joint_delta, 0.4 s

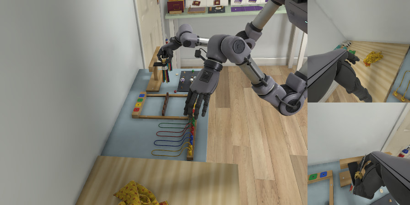R joints 21 13 83 -4 -67 63, 622 -397 170, 31 27 -91, 59 -81 -5, 8, tips 15 29 108, 22 60 109, 5 45 63, -12 42 56, -28 39 51. L joints 30 8 115 160 111 -147, 560 266 330, 9 0 -100, -67 -74 -7, 96, tips 15 12 123, 26 -105 124, 5 -106 125, -16 -106 122, -40 -102 103. Torso joints 599. Base. Camera 711 1066 934, 0 -82 -58, -99 8 -11

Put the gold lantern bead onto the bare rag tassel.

R500500500500500500501t500499500i500501500m500500500r500500500l500500501 B500500500
